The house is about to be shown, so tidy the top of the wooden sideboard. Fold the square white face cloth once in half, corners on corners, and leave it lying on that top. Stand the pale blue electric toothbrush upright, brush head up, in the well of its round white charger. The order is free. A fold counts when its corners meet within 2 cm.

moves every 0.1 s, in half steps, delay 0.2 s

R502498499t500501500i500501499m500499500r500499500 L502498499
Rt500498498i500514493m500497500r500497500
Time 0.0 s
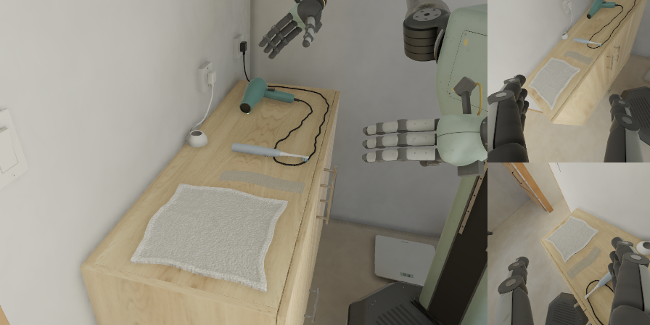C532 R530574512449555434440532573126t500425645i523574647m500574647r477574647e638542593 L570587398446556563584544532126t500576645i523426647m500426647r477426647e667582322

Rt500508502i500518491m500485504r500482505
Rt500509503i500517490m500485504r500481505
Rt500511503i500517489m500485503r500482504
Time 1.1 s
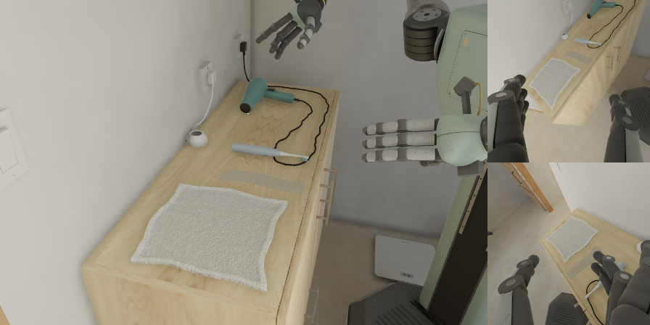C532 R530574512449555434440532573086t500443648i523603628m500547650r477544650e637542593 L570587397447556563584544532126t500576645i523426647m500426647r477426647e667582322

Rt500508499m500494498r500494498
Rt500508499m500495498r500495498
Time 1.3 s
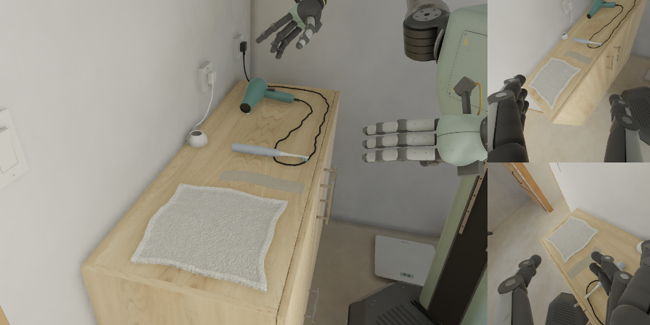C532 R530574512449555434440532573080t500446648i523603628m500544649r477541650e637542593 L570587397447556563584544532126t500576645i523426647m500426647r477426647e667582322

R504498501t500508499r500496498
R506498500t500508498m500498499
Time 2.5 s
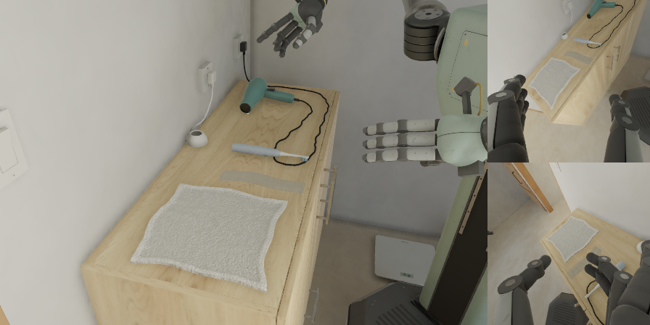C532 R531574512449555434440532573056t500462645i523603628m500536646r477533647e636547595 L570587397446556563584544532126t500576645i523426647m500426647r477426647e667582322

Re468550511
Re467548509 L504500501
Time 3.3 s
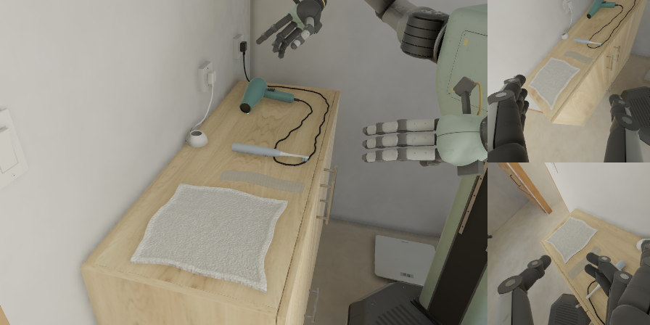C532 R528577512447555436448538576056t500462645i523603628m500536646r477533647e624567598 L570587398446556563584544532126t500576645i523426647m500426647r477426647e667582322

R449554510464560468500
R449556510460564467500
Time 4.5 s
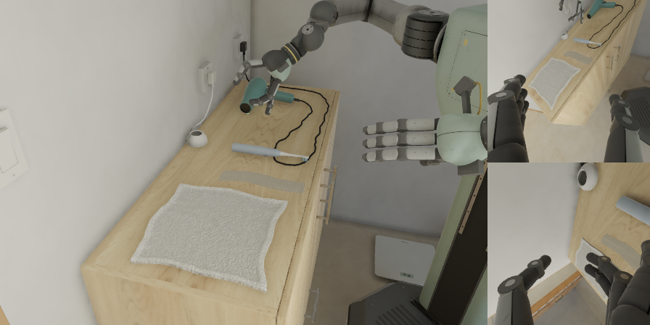C532 R504610518423558475561579493056t500462645i523603628m500536646r477533647e606566597 L570587398446556563584544532126t500576645i523426647m500426647r477426647e667582322

R507544504453562473500
R509544504453564473500
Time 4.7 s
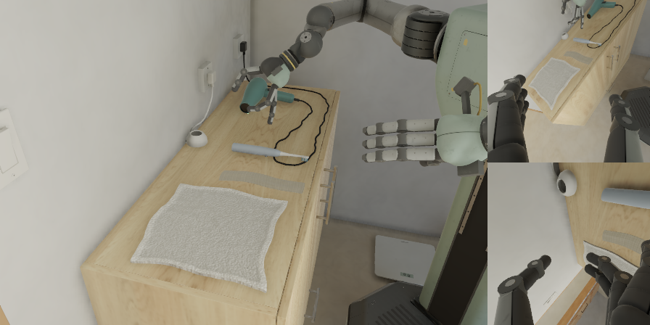C532 R503615519423562482564569465056t500462645i523603628m500536646r477533647e601566596 L570587398446556563584544532126t500576645i523426647m500426647r477426647e667582322

R511544503456568475500
R516544504460568474500
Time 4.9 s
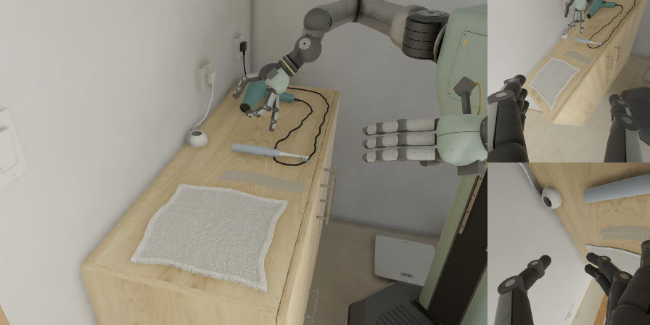C532 R504620520426567488559554439056t500462645i523603628m500536646r477533647e595565595 L570587398446556563584544532126t500576645i523426647m500426647r477426647e667582322

R518544504462570475500
R522544504465572476500
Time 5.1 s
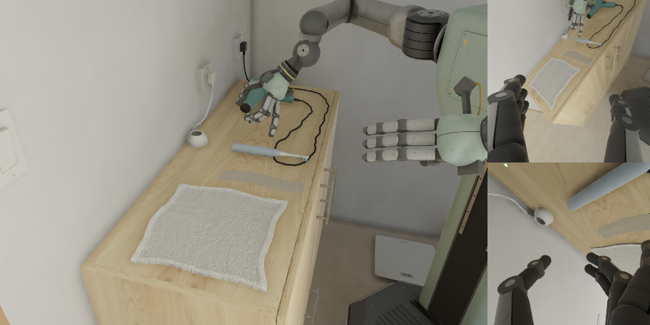C532 R505627520433574496541533415056t500462645i523603628m500536646r477533647e584566590 L570587398446556563584544532126t500576645i523426647m500426647r477426647e667582322

R519534503472558483500
R513520501485536490500
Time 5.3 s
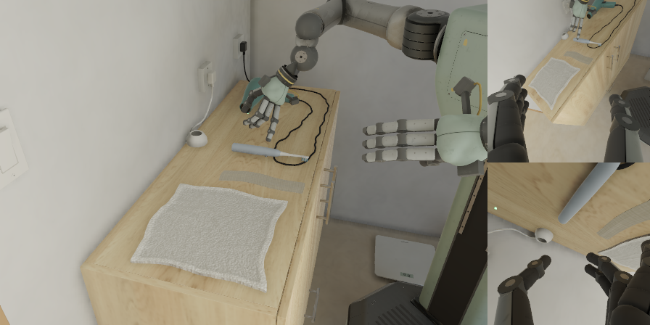C532 R507631521437578501525522406056t500462645i523603628m500536646r477533647e580566588 L570587398446556563584544532126t500576645i523426647m500426647r477426647e667582322

R507508502493518496500
R506504500495510497500
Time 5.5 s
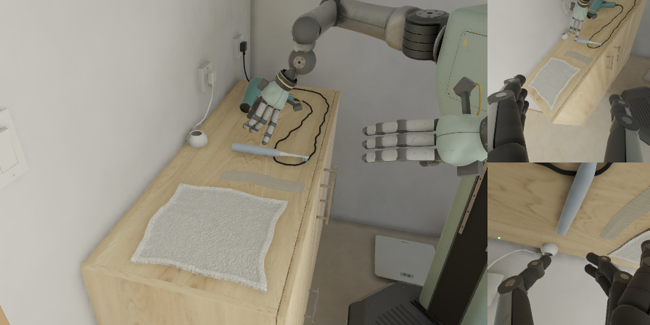C532 R509634521443582506507512401056t500462645i523603628m500536646r477533647e575567585 L569587397447556563584544532126t500576645i523426647m500426647r477426647e667582322

R506504500497510497500
R504504499497510497500
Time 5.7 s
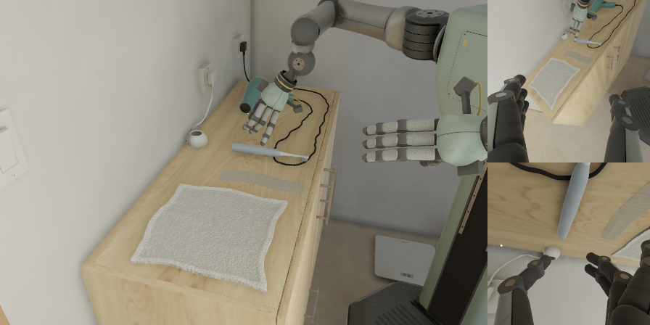C532 R509635522444583507502510400056t500462645i523603628m500536646r477533647e573567584 L570587398446556563584544532126t500576645i523426647m500426647r477426647e667582322

R504506499495510497500
R506506498495510497500e490498494
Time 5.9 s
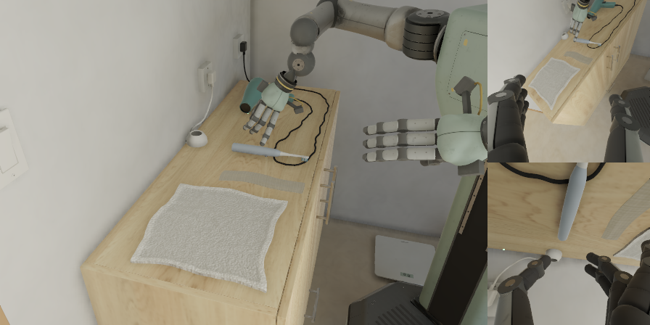C532 R510636522446584508498509400056t500462645i523603628m500536646r477533647e572567583 L570587398446556563584544532126t500576645i523426647m500426647r477426647e667582322

R506504498497510497500e490498492
R506504500498510499500
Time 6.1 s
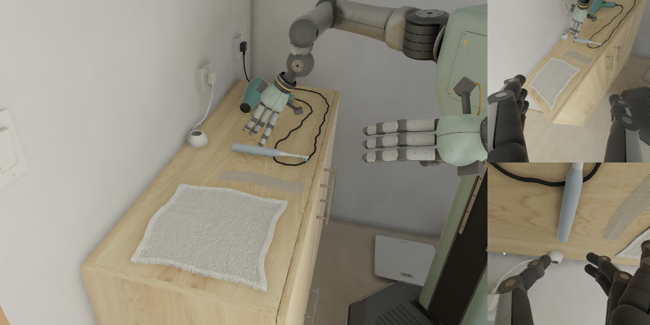C532 R510637521447584509494506400056t500462645i523603628m500536646r477533647e570567583 L570587398447556563584544532126t500576645i523426647m500426647r477426647e667582322

R507504502498510499500
R504502501497510497500
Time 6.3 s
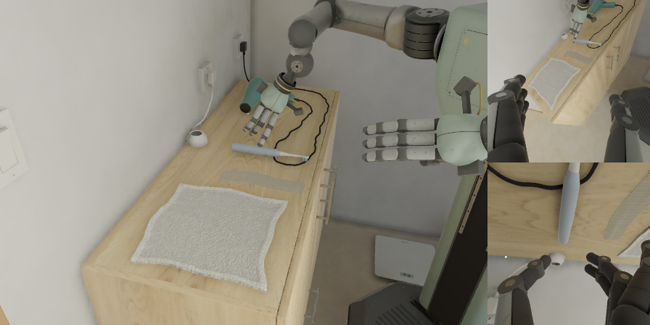C532 R510637521448585510491506401056t500462645i523603628m500536646r477533647e570567582 L570587398446556563584544532126t500576645i523426647m500426647r477426647e667582322

R504502501497510497500e495496497 Le498504499
R508510500495516497500
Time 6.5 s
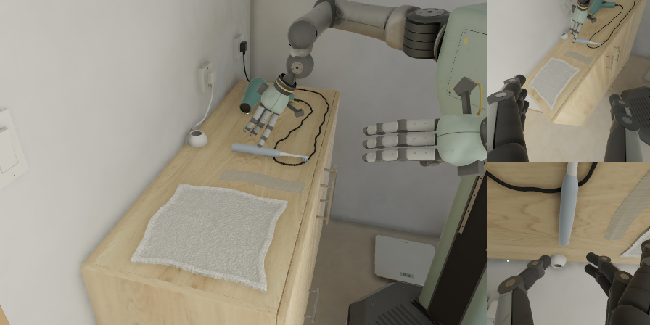C532 R511638522449585510487504401056t500462645i523603628m500536646r477533647e570567582 L570587398447556563584544532126t500576645i523426647m500426647r477426647e667582322

R511514501492526494500e476468482 Le493508498
R509512502492524494500
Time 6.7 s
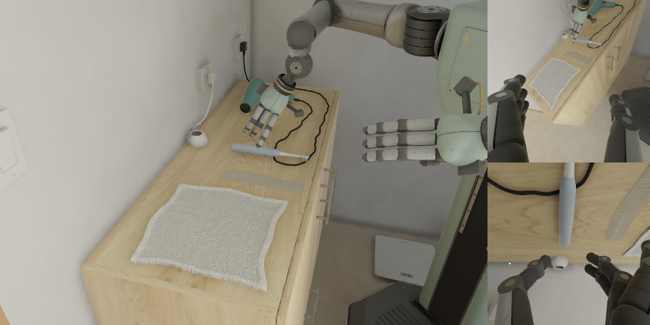C532 R511639522451586511483503402056t500462645i523603628m500536646r477533647e569566581 L570588398447556563584543532126t500576645i523426647m500426647r477426647e668581323

R506498507495520495500
hold
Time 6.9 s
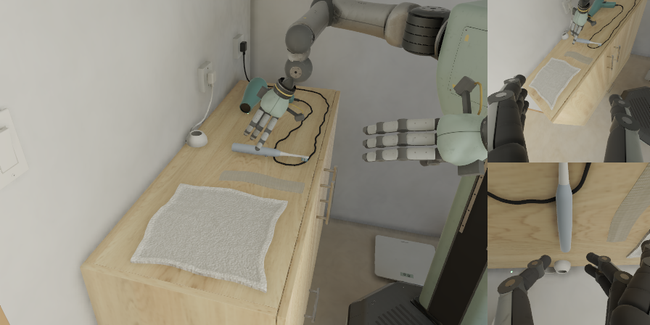C532 R512643521453587512478501403056t500462645i523603628m500536646r477533647e567565580 L570588398447556563584544532126t500576645i523426647m500426647r477426647e667581323

hold
hold
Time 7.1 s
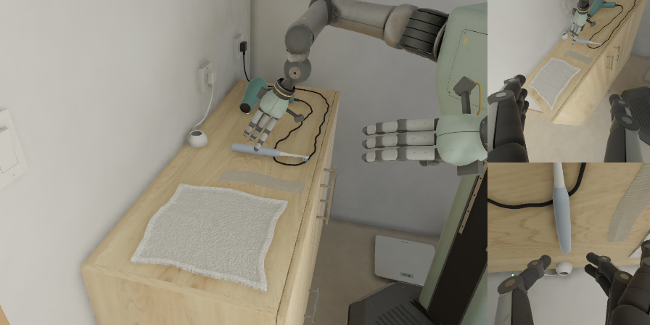C532 R512642521454588513473500404056t500462645i523603628m500536646r477533647e566564579 L569587398447556563584544532126t500576645i523426647m500426647r477426647e667582323

hold
R502498499
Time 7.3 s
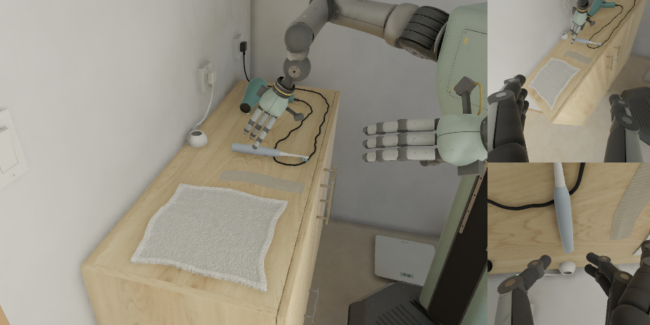C532 R512641522455588514470500405056t500462645i523603628m500536646r477533647e566562579 L570587398446556563584544532126t500576645i523426647m500426647r477426647e667582323

R502512499
R503536503
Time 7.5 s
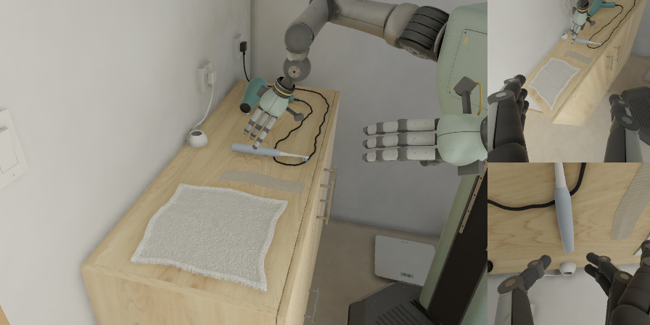C532 R512641522455588514470500405056t500462645i523603628m500536646r477533647e566562579 L570587398447556563584544532126t500576645i523426647m500426647r477426647e667582323

R504554505e498520501
R502562508e496520499
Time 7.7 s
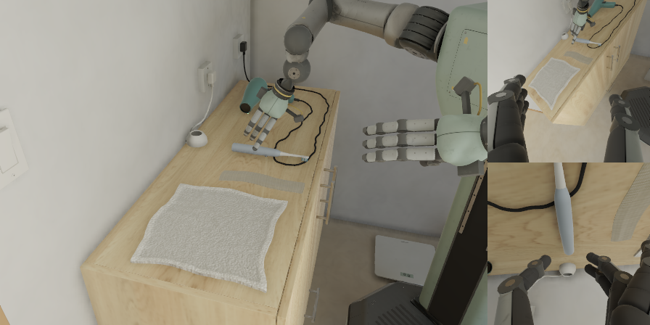C532 R512644522455588514470500405056t500462645i523603628m500536646r477533647e565562579 L570587398447556563584544532126t500576645i523426647m500426647r477426647e667582323

R502558506e495514497
R502546501e492512494 Le496500501
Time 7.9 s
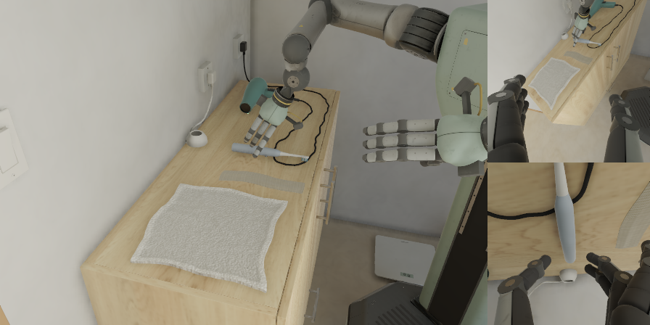C532 R512650523455588514470500405056t500462645i523603628m500536646r477533647e565564579 L570587398447556563584544532126t500576645i523426647m500426647r477426647e667582323

R504528501e495510497
R504510499500500500500e497506497 Le502494499
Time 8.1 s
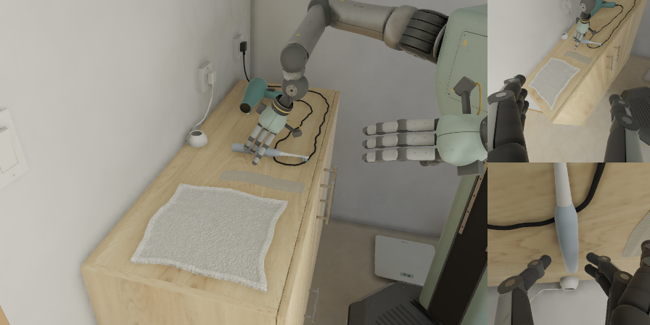C532 R512657524455588514470500405056t500462645i523603628m500536646r477533647e565565578 L570587398447556563584543532126t500576645i523426647m500426647r477426647e667583322

hold
R502500501
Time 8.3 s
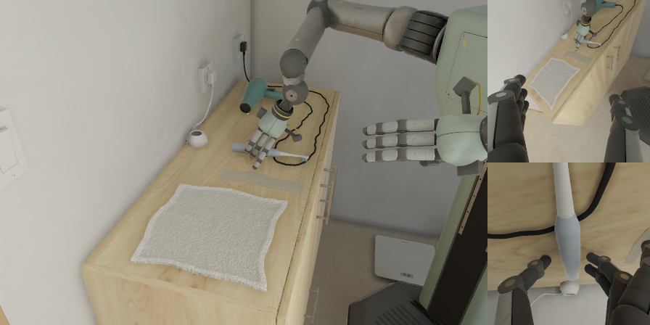C532 R512659523455588514470500405056t500462645i523603628m500536646r477533647e564566578 L570587398447556563584543532126t500576645i523426647m500426647r477426647e666583322

hold
Rt500519500m500489501r500490501
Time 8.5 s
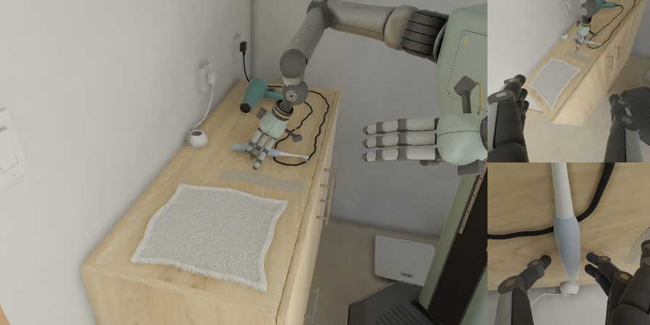C532 R512659523456588514470500405056t500462645i523603628m500536646r477533647e564567578 L570587398447556563584544532126t500576645i523426647m500426647r477426647e667582322

Rt500523498m500483497r500483496
Rt500525495m500483496r500483496
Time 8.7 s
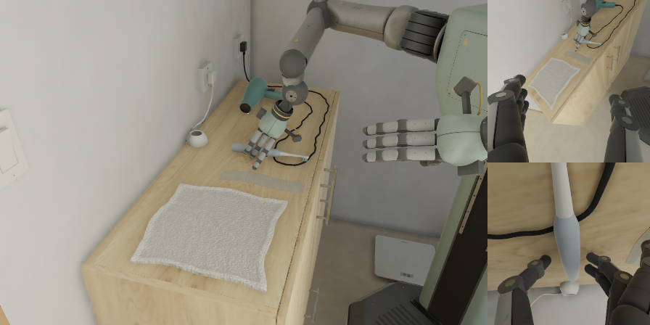C532 R512659523455588514470500405056t500462645i523603628m500536646r477533647e564567578 L570587398447556563584544532126t500576645i523426647m500426647r477426647e667582322

Rt500525493m500483495r500483495
Rt500523492m500484494r500484494
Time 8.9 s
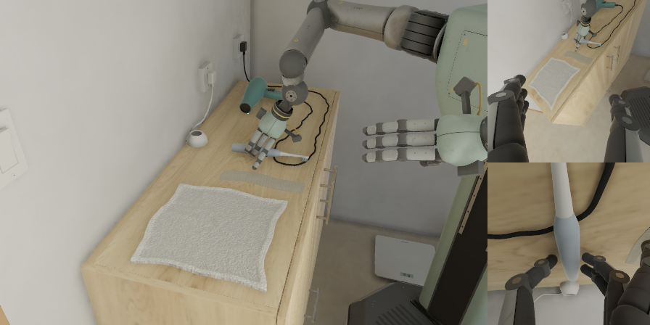C532 R512659523455588514470500405025t500480644i523603628m500522645r477520644e564567578 L570587398447556563584544532126t500576645i523426647m500426647r477426647e667582322

Rt500524489m500484494r500484493
Rt500525487
